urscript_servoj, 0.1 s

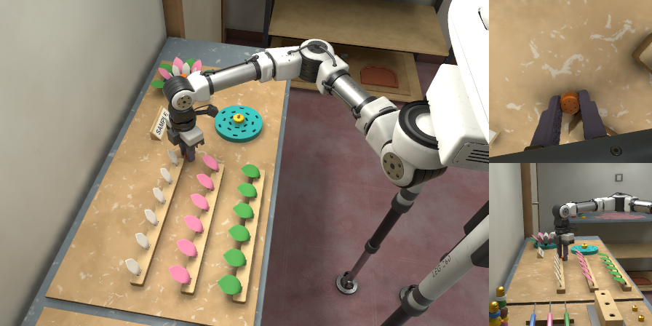R joints 57 93 -93 92 93 -88 -15, 777 -103 825, -2 0 -100, -77 64 1, 22. Torso joints 567. Base. Camera 534 580 1652, 7 -63 -77, -99 -16 4
servoj([0.9922, 1.6189, -1.6158, 1.6109, 1.6240, -1.5381, -0.2610])
rq_move(203)
set_torso([0.567])
set_base([0.000, 0.000, 0.0000])

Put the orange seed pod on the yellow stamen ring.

servoj([0.9924, 1.6224, -1.6115, 1.6110, 1.6275, -1.5422, -0.2611])
rq_move(208)
set_base([0.000, 0.000, 0.0001])
